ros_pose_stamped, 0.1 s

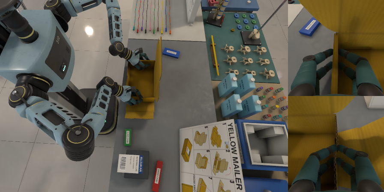R 469 -126 36, 69 -2 -72, -4 -100 -1, 0, tips 19 -3 129, 19 10 130, -19 5 129, -19 -9 129. L 517 110 39, 76 0 -65, -1 -100 -2, 7, tips 19 11 129, 19 -12 129, -19 -12 129, -19 11 128. Base. Camera 505 -448 825, -1 40 -92, 100 0 -1
right_pose: {position: {x: 0.4694, y: -0.1263, z: 0.0359}, orientation: {x: 0.928, y: -0.019, z: 0.371, w: 0.003}}
right_gripper: {position: 0.0000}
right_thumb: {thumb_x: 0.0190, thumb_y: -0.0032, thumb_z: 0.1294}
right_index: {index_x: 0.0186, index_y: 0.0104, index_z: 0.1296}
right_middle: {middle_x: -0.0186, middle_y: 0.0055, middle_z: 0.1285}
right_ring: {ring_x: -0.0186, ring_y: -0.0087, ring_z: 0.1287}
left_pose: {position: {x: 0.5175, y: 0.1103, z: 0.0393}, orientation: {x: -0.909, y: 0.012, z: -0.416, w: 0.008}}
left_gripper: {position: 0.0072}
left_thumb: {thumb_x: 0.0188, thumb_y: 0.0115, thumb_z: 0.1287}
left_index: {index_x: 0.0186, index_y: -0.0120, index_z: 0.1293}
left_middle: {middle_x: -0.0186, middle_y: -0.0117, middle_z: 0.1287}
left_ring: {ring_x: -0.0186, ring_y: 0.0106, ring_z: 0.1277}
base: {forward: 0.0000, left: 0.0000, turn_left: 0.000}

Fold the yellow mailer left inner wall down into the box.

right_pose: {position: {x: 0.4709, y: -0.1272, z: 0.0336}, orientation: {x: 0.926, y: -0.016, z: 0.377, w: 0.006}}
right_thumb: {thumb_x: 0.0188, thumb_y: 0.0062, thumb_z: 0.1249}
right_index: {index_x: 0.0176, index_y: -0.0064, index_z: 0.1207}
right_middle: {middle_x: -0.0196, middle_y: -0.0043, middle_z: 0.1243}
right_ring: {ring_x: -0.0196, ring_y: 0.0012, ring_z: 0.1244}
left_pose: {position: {x: 0.5189, y: 0.1135, z: 0.0293}, orientation: {x: -0.897, y: 0.027, z: -0.439, w: 0.041}}
left_gripper: {position: 0.0126}
left_thumb: {thumb_x: 0.0188, thumb_y: 0.0155, thumb_z: 0.1297}
left_index: {index_x: 0.0186, index_y: -0.0149, index_z: 0.1293}
left_middle: {middle_x: -0.0186, middle_y: -0.0157, middle_z: 0.1287}
left_ring: {ring_x: -0.0186, ring_y: 0.0136, ring_z: 0.1277}
base: {forward: -0.0001, left: -0.0002, turn_left: 0.000}
